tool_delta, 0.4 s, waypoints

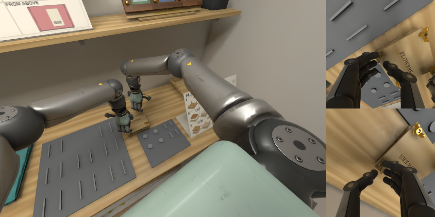R -163 615 544, -1 100 0, -26 0 -96, 12, tips 0 -16 144, 23 12 146, 0 14 147, -23 12 146. L -212 615 382, -1 100 0, 13 0 99, 13, tips 0 14 145, 23 -13 146, 0 -16 147, -23 -13 146. Base. Head -34 49. Camera 706, 0 75 66, 100 0 0

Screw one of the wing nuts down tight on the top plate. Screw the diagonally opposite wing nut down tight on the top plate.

R505499493500500397501t500500500i500502501m500500500r500502501 L502503494501500397499t500501501i500499501m500502500r500499501 B500500500 E501500
